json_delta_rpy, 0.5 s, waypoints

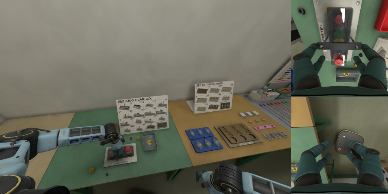R 261 -255 129, -1 0 -100, -95 -32 0, 41, tips 19 -29 131, 19 28 131, -19 28 131, -19 -29 131. L 365 235 87, 1 -7 -100, 94 34 -1, 103, tips 18 59 131, 19 -60 131, -19 -47 133, -19 47 133. Base. Camera 136 16 779, 74 15 -66, 20 -98 0

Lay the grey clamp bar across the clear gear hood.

{"right": {"position": {"x": 0.1, "y": 0.1, "z": 0.0}, "index": {"index_x": 0.0, "index_y": 0.3, "index_z": 0.1}, "middle": {"middle_x": 0.0, "middle_y": 0.4, "middle_z": 0.1}, "ring": {"ring_x": 0.0, "ring_y": -0.4, "ring_z": 0.1}}, "left": {"position": {"x": -0.6, "y": 0.4, "z": -14.0}, "rotation": {"roll": 0.0, "pitch": -0.1, "yaw": 0.0}, "grip": 0.79, "thumb": {"thumb_x": 0.0, "thumb_y": -8.9, "thumb_z": 1.8}, "index": {"index_x": 0.0, "index_y": 13.6, "index_z": 2.6}, "middle": {"middle_x": 0.0, "middle_y": 0.4, "middle_z": 0.0}, "ring": {"ring_x": 0.0, "ring_y": -0.4, "ring_z": 0.0}}}
